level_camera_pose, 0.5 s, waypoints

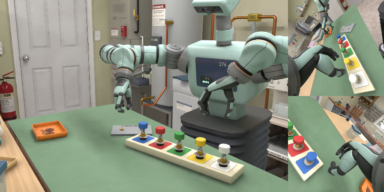R -63 283 942, 16 98 -7, -43 0 -90, 15, tips 14 20 91, 14 59 92, 5 37 62. L 202 233 765, 0 100 0, 90 0 -43, 40, tips 13 -13 104, 20 -66 106, 5 -66 105. Base. Camera 1263, 0 23 97, 100 0 0
R484571486516598493457500410015t500500500i500500500m500500500 L551558441500600500590500457040t500500500i500500500m500500500 B500500500

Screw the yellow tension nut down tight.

done
